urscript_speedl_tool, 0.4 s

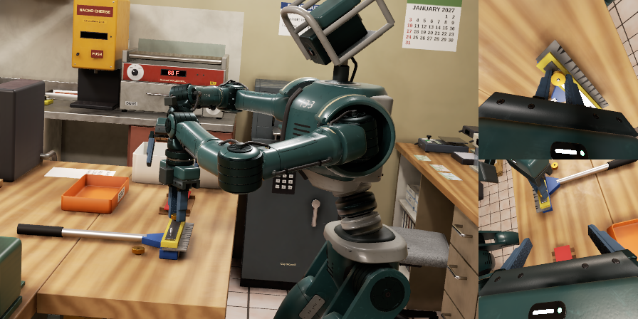R -141 377 1933, -3 75 -66, -100 0 5, 110. L -111 462 1746, 0 100 0, 56 0 -83, 26. Base. Camera 518, 1 18 98, 100 -7 0

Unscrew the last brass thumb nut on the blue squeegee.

speedl(in_tool([0.000, 0.000, 0.000, 0.00, 0.00, 0.00]), a=5) # right
rq_move(0) # right
speedl(in_tool([-0.002, -0.002, -0.001, 0.00, 0.00, -2.03]), a=5) # left
rq_move(217) # left
set_base([0.000, 0.000, 0.000])
